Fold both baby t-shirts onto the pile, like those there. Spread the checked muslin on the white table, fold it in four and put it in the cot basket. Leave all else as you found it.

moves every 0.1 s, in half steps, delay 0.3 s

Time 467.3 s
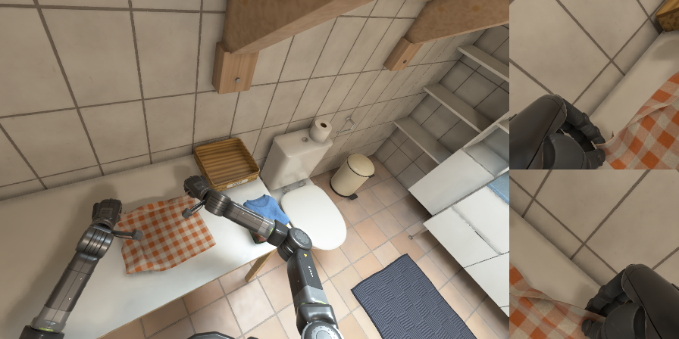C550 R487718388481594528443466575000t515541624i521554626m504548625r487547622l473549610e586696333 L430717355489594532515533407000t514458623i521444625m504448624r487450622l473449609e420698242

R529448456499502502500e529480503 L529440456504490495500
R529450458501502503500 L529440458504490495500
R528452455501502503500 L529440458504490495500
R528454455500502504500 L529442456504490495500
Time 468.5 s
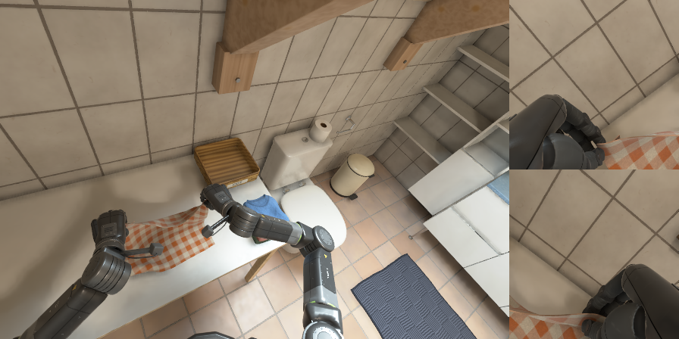C550 R503691363476592531449460576000t515541624i521554626m504548625r487547622l473549610e600688333 L447683331490591539537540416000t514457623i521444626m504448624r487450622l473449609e416690240

R513472479499502502500 L515458480503492497500e502472516
R512472481 L512460481503492497500
R511476485499500502500 L511464483502494496500i499504499
R508478486501500503500 L510468487502494496500
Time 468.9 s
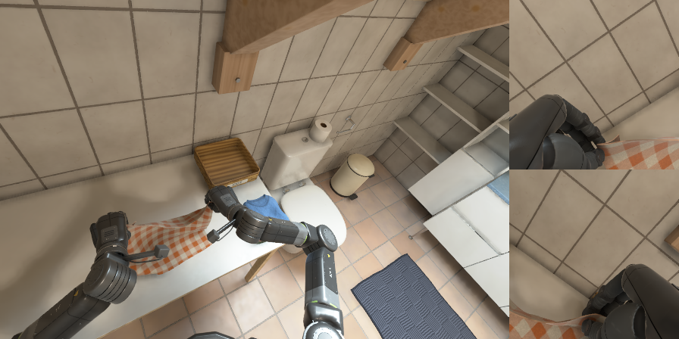C550 R507683357474591533451459576000t515541624i521554626m504548625r487547622l473549610e602684334 L451673326490590542543542420000t514457623i521444626m504448624r487451622l473449609e416684244

R507482488 L509472489502496496500
R505484489500502500500 L506476490503496497500
R503490493500502500500 L503484493
L502492496
